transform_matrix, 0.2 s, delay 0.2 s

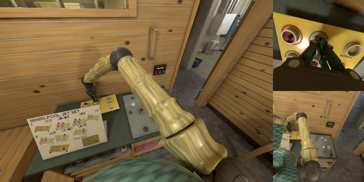R 887 119 95, 0 1 -100, -10 -100 -1, 6. Base. Head -22 40. Camera 129 -32 753, 71 -28 -64, -37 -93 0
matrix: 0.995 -0.098 0.002 0.887 -0.098 -0.995 0.008 0.119 0.002 -0.008 -1.000 0.095; gripper: 0.006
base: 0.000 0.000 0.000
head: -0.379 0.698

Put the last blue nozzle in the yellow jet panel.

matrix: 0.995 -0.098 -0.001 0.888 -0.098 -0.995 0.000 0.119 -0.001 0.000 -1.000 0.093; gripper: 0.041
head: -0.376 0.698
